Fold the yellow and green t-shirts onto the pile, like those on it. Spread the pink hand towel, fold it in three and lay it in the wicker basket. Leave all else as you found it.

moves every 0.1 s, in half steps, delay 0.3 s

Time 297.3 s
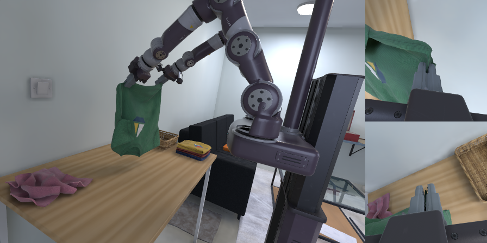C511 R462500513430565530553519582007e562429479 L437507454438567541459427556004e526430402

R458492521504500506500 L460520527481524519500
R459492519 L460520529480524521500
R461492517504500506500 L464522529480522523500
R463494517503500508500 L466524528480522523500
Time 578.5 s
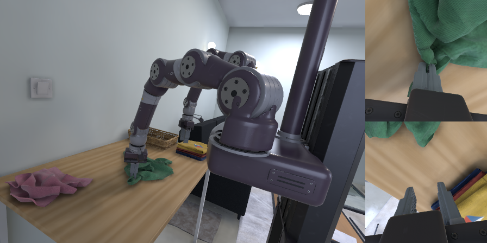C511 R516578506499600499455500589038e536459480 L461606434495600505597503526004e488489403

R500496498
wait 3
R496502494502496500500 L500498498500500500534
R491508489502492500500 L500494498
R489512487500490500500 L500478496500504500500
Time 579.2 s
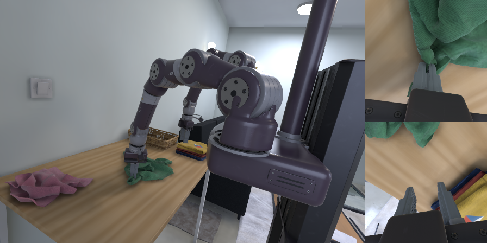C511 R516578506500600499455500589038e536459480 L461606434495600505597503526004e488489403

R487510489500490500500 L500464494500510500500
R489510489500490500500 L504464494500520500500
R489510487500490500500 L510474497498528502500
R489510487500490500500 L512482499498534502500
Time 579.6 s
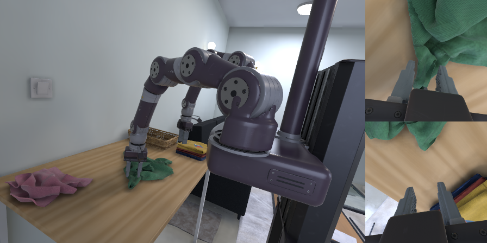C511 R513580504500600500449500586038e534461479 L461602433495600505597503523038e488485403

R487510489500490500500 L512484499498536500500
R487510489500490500500 L512482501498534500500
R487510487500490500500 L512482499498534502500
R489510487502492500500 L512482499498534502500
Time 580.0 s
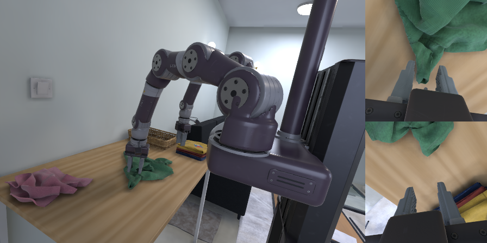C511 R511583502500600499443501582038e532463479 L463598434496600505600504500038e489481403

R489510487502492500500 L512480499498534500500
R489512487500490500500 L512480499498534500500
R487512489500490502500 L512482499498534502500
R487510489500490502500 L512490501498534502500
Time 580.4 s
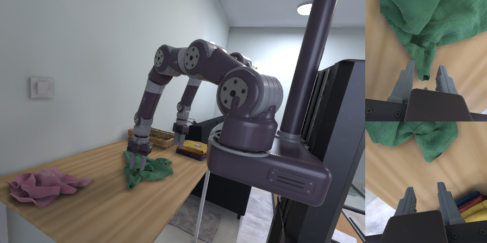C511 R508585500501600500439500579038e530465478 L465595434496600505598505479038e491478403

R489510489500490500500 L512496501498534500500
R489510487500490500500 L512500503498534500500
R487510487500492500500 L512500503500534500500
R489510489500492500500 L514500503500534502500
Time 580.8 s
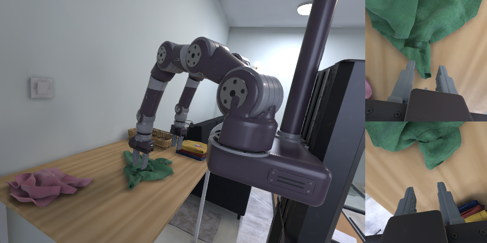C511 R506588498500600500433500574038e527467477 L467592434497600504589505455038e492475403

R489510489500490500500 L512500501500534502500
R487510489502490502500 L512500501498534502500
R487510487502490502500 L512500501498534500500
R489510487500490500500 L514500503498534500500
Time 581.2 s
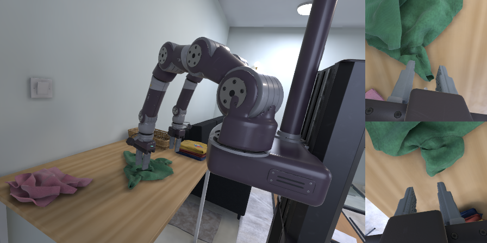C511 R503591496501600499427501569038e524470476 L470593436497600504573505432038e494476404

R489510487500490500500 L514500503500534500500
R489510489500490500500 L512500503500534500500
R489510489500492500500 L512500501500534502500
R493506491 L512500501498534502500
